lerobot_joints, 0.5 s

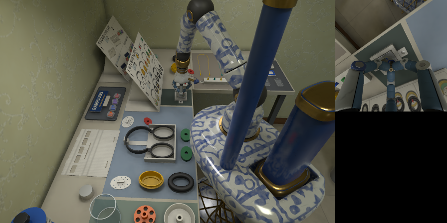R joints -14 47 -16 108 24 29 -107, 505 9 40, 0 0 -100, 3 100 0, 7, tips 0 -11 132, 10 5 132, -10 5 132. Torso joints 593. Base. Camera -355 527 843, 65 -32 -69, -45 -89 0
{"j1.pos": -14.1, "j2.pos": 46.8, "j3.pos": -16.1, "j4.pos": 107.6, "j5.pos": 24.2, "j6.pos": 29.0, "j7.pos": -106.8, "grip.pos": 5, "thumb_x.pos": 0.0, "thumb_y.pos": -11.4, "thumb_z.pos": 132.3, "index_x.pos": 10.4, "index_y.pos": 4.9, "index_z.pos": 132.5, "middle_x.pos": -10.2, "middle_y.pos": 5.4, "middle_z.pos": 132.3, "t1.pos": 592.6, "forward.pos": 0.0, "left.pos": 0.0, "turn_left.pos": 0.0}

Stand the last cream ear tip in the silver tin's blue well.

{"j1.pos": -13.3, "j2.pos": 48.6, "j3.pos": -15.0, "j4.pos": 107.1, "j5.pos": 24.6, "j6.pos": 27.3, "j7.pos": -107.1, "grip.pos": 5, "thumb_x.pos": 0.0, "thumb_y.pos": -12.4, "thumb_z.pos": 132.4, "index_x.pos": 11.4, "index_y.pos": 4.8, "index_z.pos": 132.5, "middle_x.pos": -11.2, "middle_y.pos": 5.4, "middle_z.pos": 132.3, "t1.pos": 592.6, "forward.pos": 0.0, "left.pos": 0.0, "turn_left.pos": 0.0}
